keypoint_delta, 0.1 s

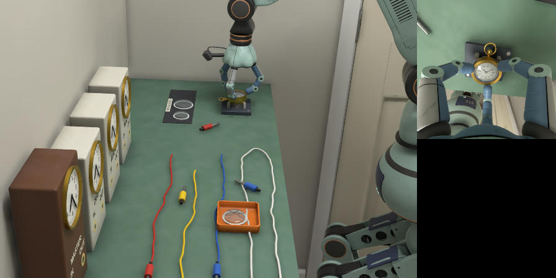R 99 631 1493, 0 100 1, 39 0 92, 48, tips 0 -32 137, 30 12 137, -25 17 136. Base. Camera 678, 1 46 89, 100 -3 0

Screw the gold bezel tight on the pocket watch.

R499500500507500514492500487t500502500i489505498m502489498 B500500500
